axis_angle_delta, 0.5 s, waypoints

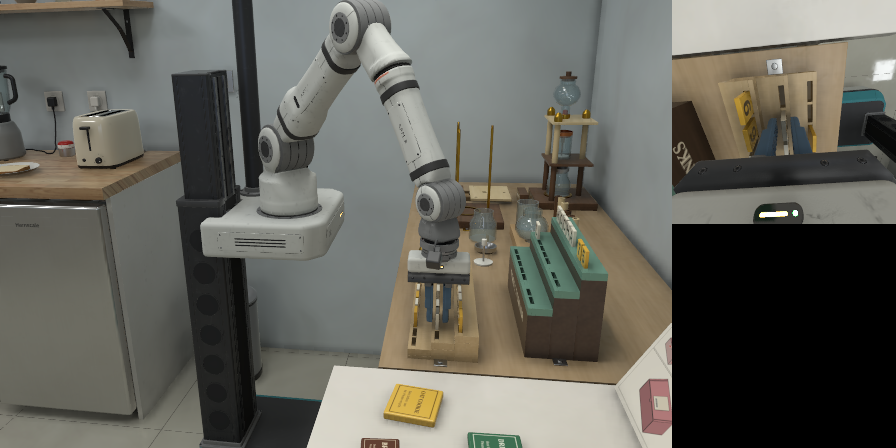R 438 -361 60, 0 0 -100, -100 0 0, 18. Base. Camera 445 -1396 577, -18 93 -31, 98 18 -3

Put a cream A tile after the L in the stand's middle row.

position: 0.0 0.0 0.3; gripper: 0.0
base: 0.0 0.0 0.0
